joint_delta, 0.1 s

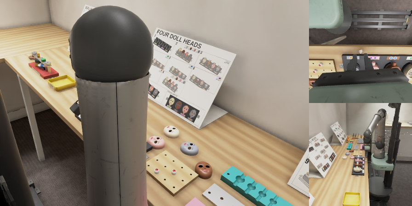R joints -40 1 21 123 -1 56 56, 224 317 61, 1 0 -100, -9 100 0, 21. Torso joints 326. Base. Camera -97 -204 558, 60 61 -52, 73 -68 5

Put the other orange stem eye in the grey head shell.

R501505500507503490493500
